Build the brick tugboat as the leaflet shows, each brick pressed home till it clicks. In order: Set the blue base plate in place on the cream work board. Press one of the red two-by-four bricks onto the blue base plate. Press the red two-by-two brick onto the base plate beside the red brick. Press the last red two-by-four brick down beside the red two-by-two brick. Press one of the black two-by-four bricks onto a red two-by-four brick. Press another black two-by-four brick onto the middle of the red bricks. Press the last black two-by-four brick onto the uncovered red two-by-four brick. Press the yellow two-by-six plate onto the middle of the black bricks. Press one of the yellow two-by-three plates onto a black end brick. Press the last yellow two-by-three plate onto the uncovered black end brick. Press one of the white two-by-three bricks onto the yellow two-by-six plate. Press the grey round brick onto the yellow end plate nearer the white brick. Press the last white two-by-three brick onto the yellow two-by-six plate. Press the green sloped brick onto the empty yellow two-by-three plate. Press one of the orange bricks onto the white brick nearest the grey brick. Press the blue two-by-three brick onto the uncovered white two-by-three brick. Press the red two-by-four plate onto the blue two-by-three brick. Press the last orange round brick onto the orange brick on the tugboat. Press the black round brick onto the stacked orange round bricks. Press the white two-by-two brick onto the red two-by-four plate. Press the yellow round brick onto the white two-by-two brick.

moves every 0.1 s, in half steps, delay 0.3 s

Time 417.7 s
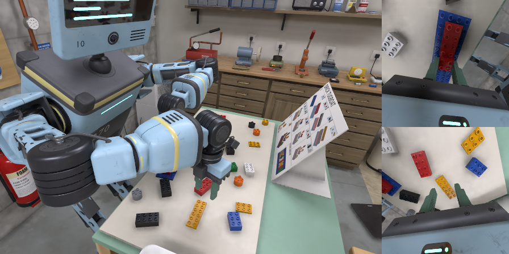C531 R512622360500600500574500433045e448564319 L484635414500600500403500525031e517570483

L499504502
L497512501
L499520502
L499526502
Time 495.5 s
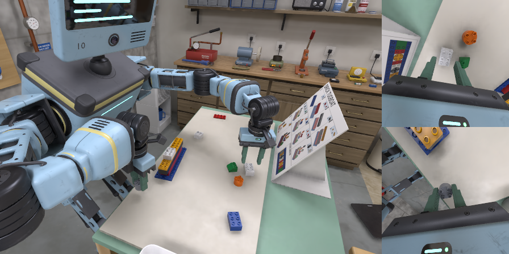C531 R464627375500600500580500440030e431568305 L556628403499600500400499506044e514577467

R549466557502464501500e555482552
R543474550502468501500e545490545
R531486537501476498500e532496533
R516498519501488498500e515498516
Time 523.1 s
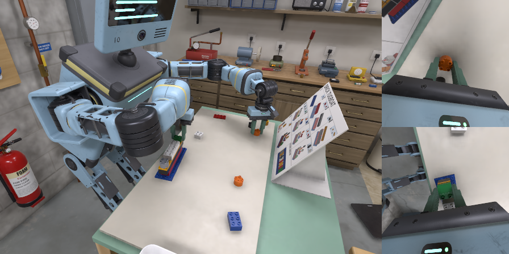C531 R489625432501600501597500474031e470569357 L579638468500600500401500488031e532582528

hold
R501532498
hold
hold
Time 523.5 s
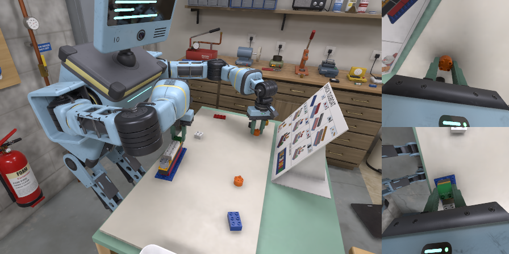C531 R489626432501600500596499474031e471568357 L579638468500600500401500488031e532582528

R501520498
R502510501
R502506501
R502502501499500502513
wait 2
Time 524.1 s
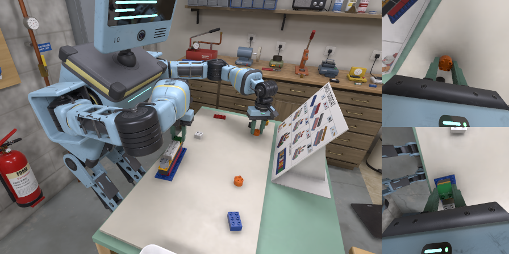C531 R489626432501600500596499474031e471568357 L579638468500600500401500488031e532582528

hold
R500498500
R500482500
R501464496
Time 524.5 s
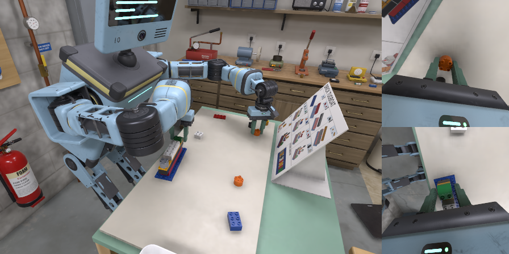C531 R489626432500600500596500474044e471568357 L579638468500600500401500488031e532582528

R508450484
R516446468500498500500 L500498500
R528464442500494500500 L499482497
R540486421500492500500 L492466493500502500500
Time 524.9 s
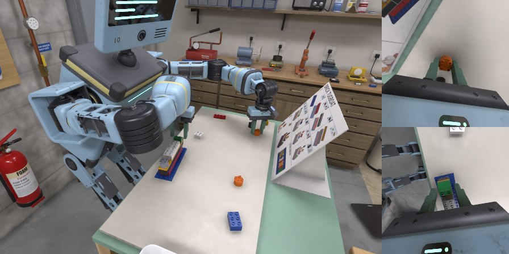C531 R490619430500600500596500474044e469565356 L579638468500600500401500488031e532582528

R547502409499490502500e462514454 L469460480500504500500
R547508407500490500500e461516456 L444460466500506500500
R545514408500490500500e465516463 L423468454500508500500
R545518408500492500500e468520467 L409482447500510500500
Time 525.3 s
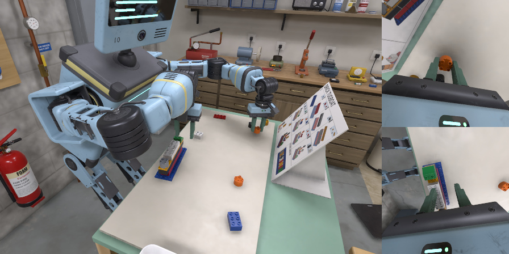C531 R498614415500600500598500479044e462566347 L576632466500600500401500490031e532579529

R547516409500492500500 L406486444500512500500
R549516409498490499500 L407482440500512500500
R546520410498490499500 L406488442501510503500
R547518409500490500500 L406486444499510502500
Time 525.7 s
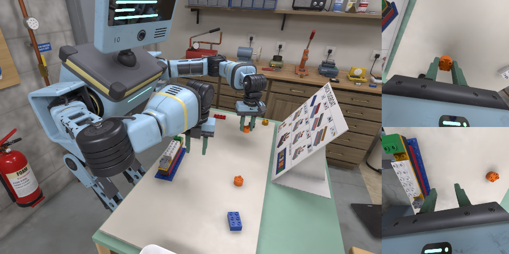C531 R508617395500600501599500486044e455570340 L558627454501600500400501497031e532576527

R547518409500490500500 L406486444499510502500
R547518409498492499500 L406484442500510500500e494482447
R547518409498492499500 L406484442500510500500e491478439
R547518409500490500500 L404486443500510500500
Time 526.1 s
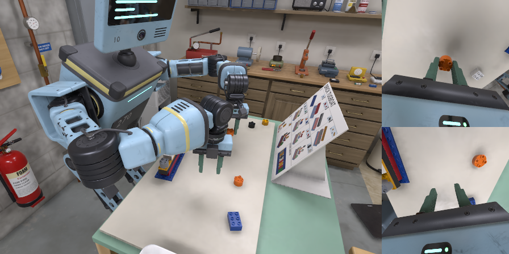C531 R519621375500600501600500493044e453574337 L538624441500600500400500505031e532574518

R545516414500490500500 L406486442500510500500
R541518424498492499500 L408486443499510502500
R528516447499494497500 L406486442499512502500
R515510471 L406486444500512500500
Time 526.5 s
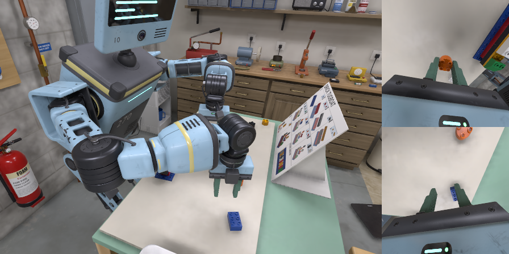C531 R529625355499600501600501500044e455577338 L518620428501600500401501512031e529570504

R508504490 L406484444500510500500
L408484444500510500500
R502500501 L417490448500508500500
L429496455497508501500
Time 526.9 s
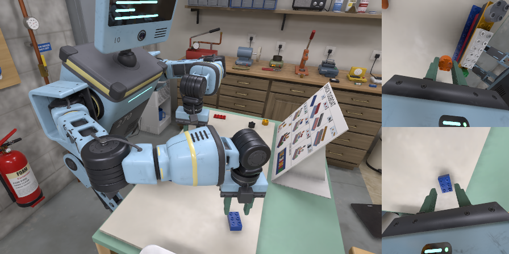C531 R533628347500600500600500502044e457578340 L497617415500600500402500521031e523567487

L455502473
L481506489500502500500
L495506496
hold
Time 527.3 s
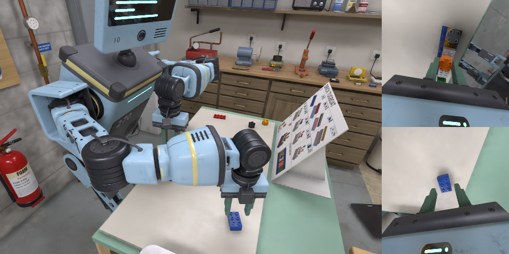C531 R533628347500600500600500502044e457578340 L482616405500600500403500526031e516566474

hold
hold
hold
hold
hold
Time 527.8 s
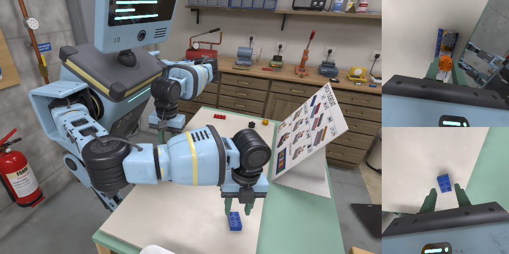C531 R533628347500600500600500502044e457578340 L482617405500600500404500526031e515567473

R500508500 L502504501500502500500
R498518499 L504508501
R498530499 L504510501500502500500
R498538499 L502510501500502500500
R499536502 L500510500
R500528500e500504500 L500510500
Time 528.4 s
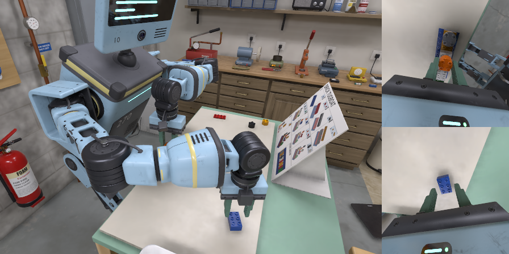C531 R533631347500600500600500502044e457580340 L482618405500600500404500528031e516567474

R500518500 L504508501
R500510500500500500460
R499506502499500502460 L503502499
R502500501500500500461 L499504497
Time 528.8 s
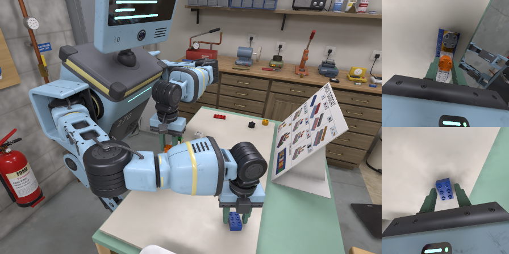C531 R533637347500600500600500502044e456581339 L482620405500600500404500528031e516568474

L498512499
L500520500
L502526501
L502530501
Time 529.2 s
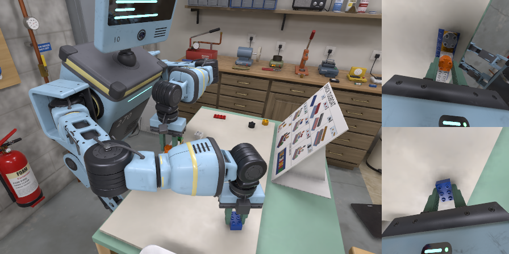C531 R533638348500600500600500502031e457582340 L482620405500600500404500528031e516568474

hold
hold
hold
hold
R503502497
